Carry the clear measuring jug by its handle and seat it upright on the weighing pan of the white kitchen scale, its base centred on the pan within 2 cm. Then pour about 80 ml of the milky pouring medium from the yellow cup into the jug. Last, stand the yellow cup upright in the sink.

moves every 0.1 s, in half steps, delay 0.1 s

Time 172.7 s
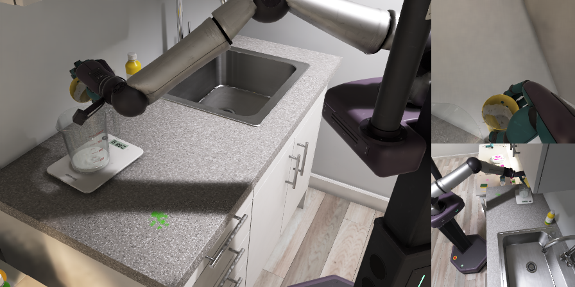C536 R420627484466574559443434549054t515511625i521581625m504580625r488574622l472576609e529559465

R505482507453500508500
R504486506453500508500
R504488505453500508500
R504490505453500508500
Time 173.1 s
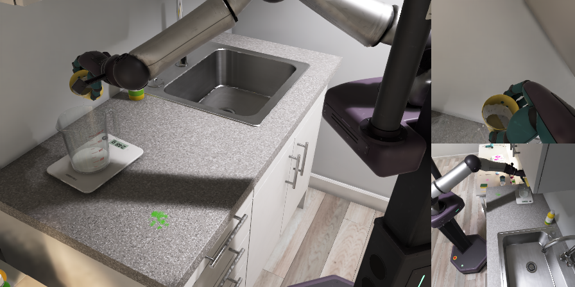C536 R420625485462587533446451568054t515511625i521581625m504580625r488574622l472576609e533553473

R504492505453500508500
R504494502456500507500
R504494502466500505500
R503498499478500504500
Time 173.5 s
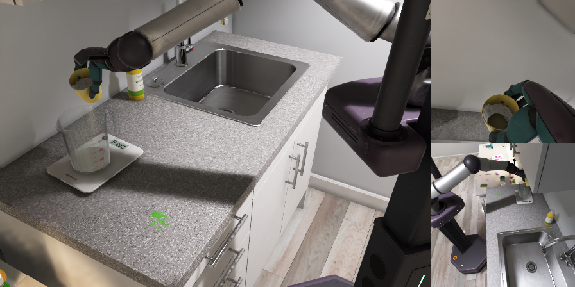C536 R420624485458590509448468579054t515511625i521581625m504580625r488574622l472576609e537550481

R503498499487500503500
R504498497
hold
hold
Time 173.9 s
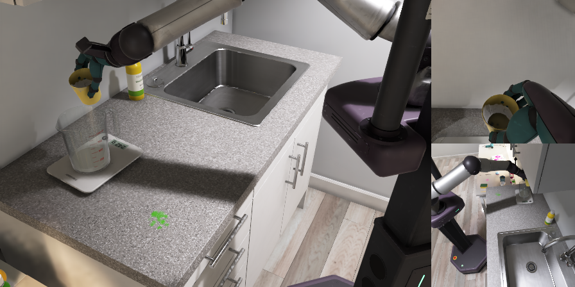C536 R420624485457590504448472581054t515511625i521581625m504580625r488574622l472576609e537550483

hold
R512496513495502502500
R521496529487504503500
R536496557477510506500
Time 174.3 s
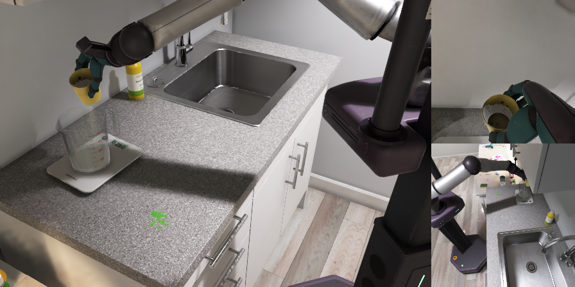C536 R421624486457590502449474582054t515511625i521581625m504580625r488574622l472576609e539549485

R548496578467514508500
R555498594463516510500
R559500600463516510500
R561508601469516509500
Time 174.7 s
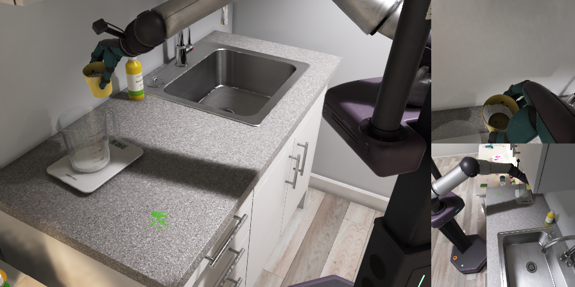C536 R429624501452587488458489590054t515511625i521581625m504580625r488574622l472576609e547545497

R563514600475518505500
R564524603482520504500
R566532604489520503500
R565538605495520502500
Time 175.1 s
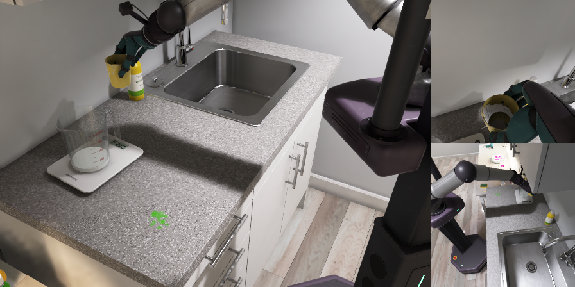C536 R440628519447583483469500595054t515511625i521581625m504580625r488574622l472576609e556543507

R567540606498520499500
R567542606500522500500
R567542606501522498500
R567542606500522500500
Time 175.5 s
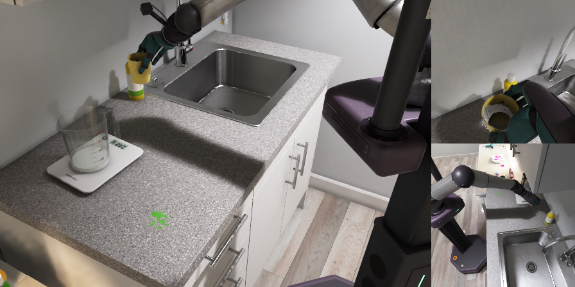C536 R450635536445583488479501598054t515511625i521581625m504580625r488574622l472576609e561545513

R565542605500522500500
R566542608502522501500
R567542606502522501500
R565540605502520501500
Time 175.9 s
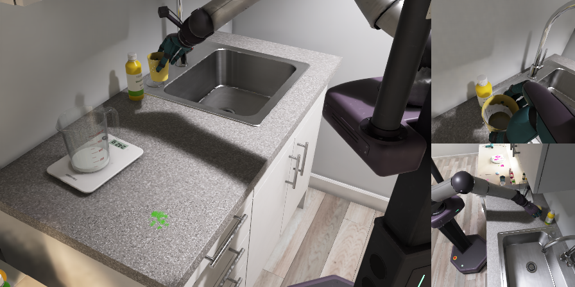C536 R461643556444583495493500600054t515511625i521581625m504580625r488574622l472576609e564549519

R565542605500520500500
R565542605500522500500
R564546603500522500500
R559554595500518500500e515554532
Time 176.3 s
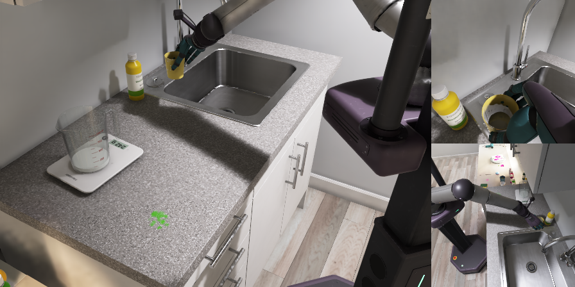C536 R472650575444583503505501600054t515511625i521581625m504580625r488574622l472576609e568555525

R553564586501516498500e510566532
R545580570501512498500e503576529
R537594555502508501500
R528610541
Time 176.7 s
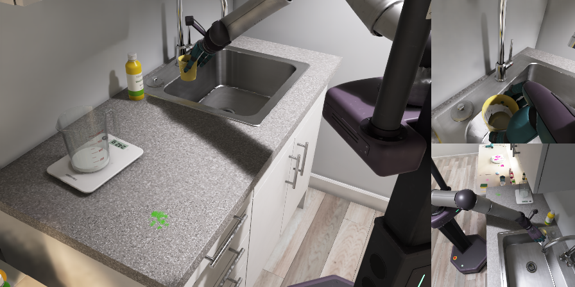C536 R480663590445583508514500599054t515511625i521581625m504580625r488574622l472576609e569567530

R522618532
R518620523500502500500
R512616515
R509610509
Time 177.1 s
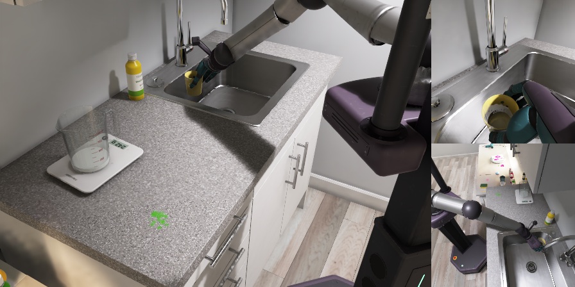C536 R484684596445583508516501599054t515511625i521581625m504580625r488574622l472576609e567585531

R507602504
R504588500
R502576496
R503560499
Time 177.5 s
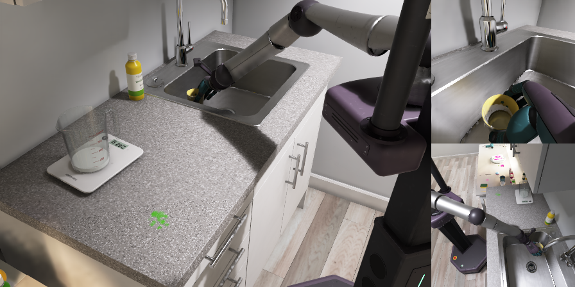C536 R484703597445583508516501599054t515511625i521581625m504580625r488574622l472576609e564602528

R504548497
R503538499
R504532497
R504524497
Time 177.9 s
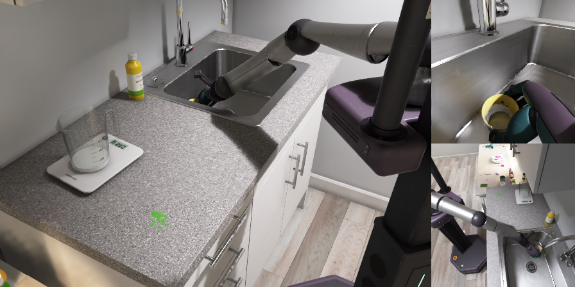C536 R484712597445583508516501599054t515511625i521581625m504580625r488574622l472576609e563612525

R502514496
hold
R502506496
hold
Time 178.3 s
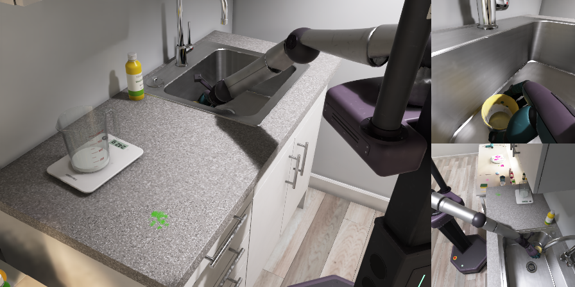C536 R484713598445583509516500599054t516511625i521580625m504580625r488574622l472576609e563614523

hold
R505506496500500500500
hold
hold
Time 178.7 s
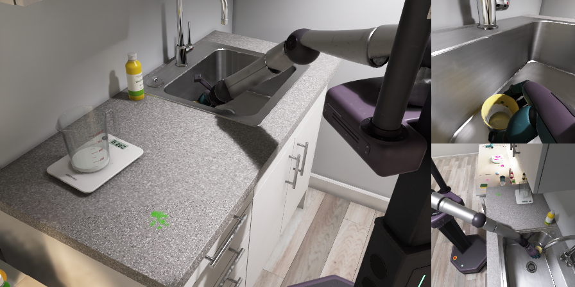C536 R484713598445583509516500599054t516511625i521580625m504580625r488574622l472576609e563614523

hold
Rt499513499i500492500m500496500
Rt500505500i500497500m500499500
Rt500499500i500501500m500501500r500501500l500501500
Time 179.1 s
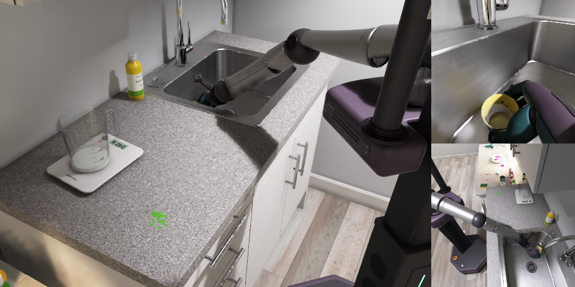C536 R484713598445583509516500599054t516511625i522581626m504580625r488574622l472576609e563614523

Rt500497500i500503500m500503500r500504500l500504500
Rt500495500i500505500m500505500r500506500l500506500
Rt499486500i499515500m500515500r500520500l500516498
Rt499489500i499512500m500513500r500517500l501514498
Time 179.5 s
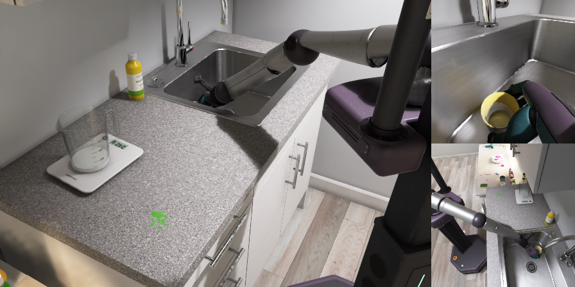C536 R484714597445583509516500599064t516506625i522586626m504585625r488579622l472582609e563615523

Rt499494500r500513499
R504494497
R504484497t500501500r500502500l499503499
R508472497
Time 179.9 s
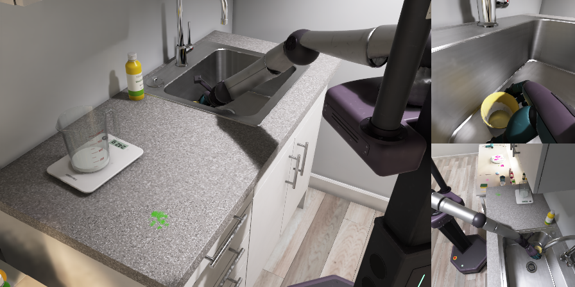C536 R484714597445583509516500599084t515497625i521596626m504596625r487596621l473595607e563614523

R513450496
R519432494
R522414491
R526406489
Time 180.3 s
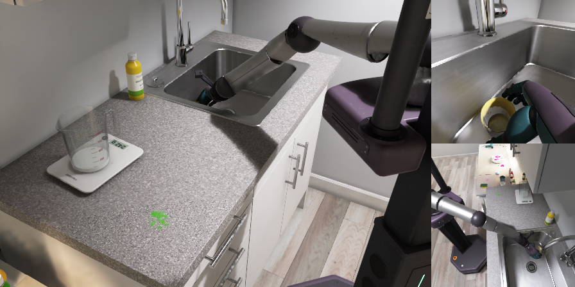C536 R486705597445583509516500599083t515498625i521596626m504596625r487596622l472597606e565600529

R528400485
R530396482
R531394480e539392516
R531392480
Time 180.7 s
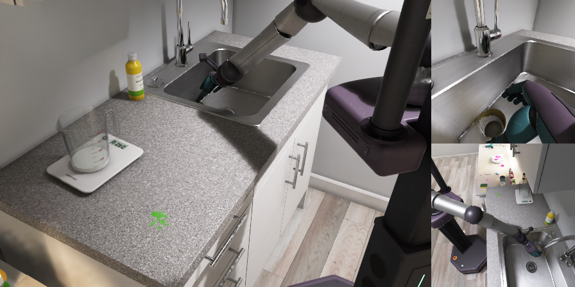C536 R491688595445583509516500599083t515498625i521596626m504596625r487596622l472597606e571580533

R529394479
R528400481
R522422484
R517444489
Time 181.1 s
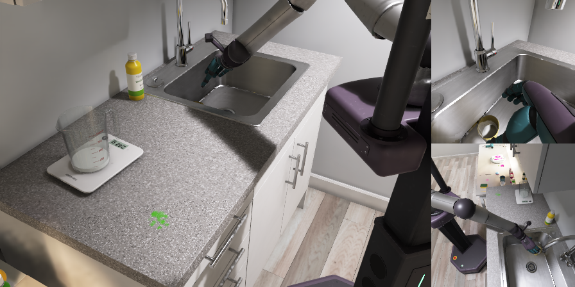C536 R495670591445583509516500599083t515498625i521596626m504596625r487596622l472597606e577563533

R510470494
R506486496
hold
hold
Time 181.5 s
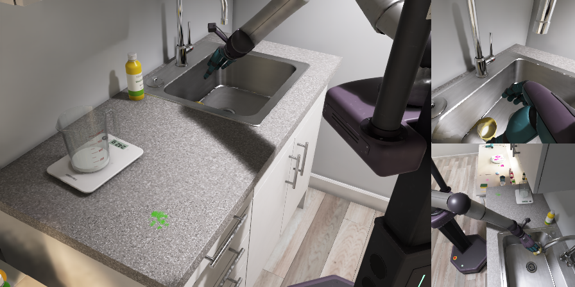C536 R497665590445583509516500599083t515498625i521596626m504596625r487596622l472597606e578559532

hold
hold
hold
hold
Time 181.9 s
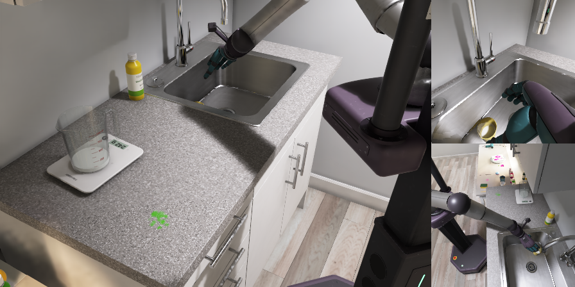C536 R497665590445583509516500599083t515498625i521596626m504596625r487596622l472597606e578559532

hold
hold
hold
hold
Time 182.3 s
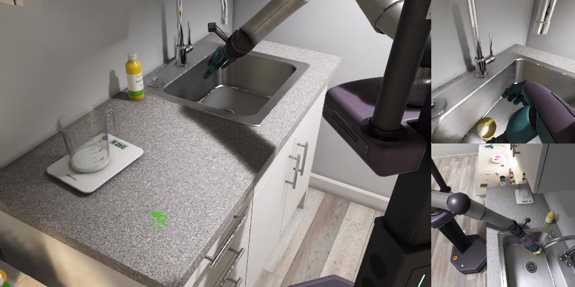C536 R497665590445583509516500599083t515498625i521596626m504596625r487596622l472597606e578559532

hold
hold
hold
hold
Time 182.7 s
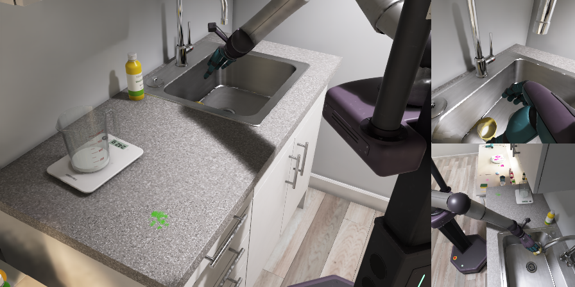C536 R497665590445583509516500599083t515498625i521596626m504596625r487596622l472597606e578559532

hold
hold
hold
hold
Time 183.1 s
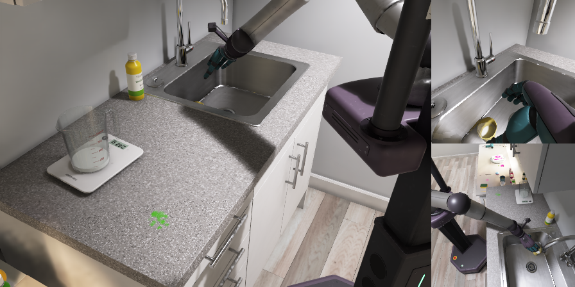C536 R497665590445583509516500599083t515498625i521596626m504596625r487596622l472597606e578559532

done
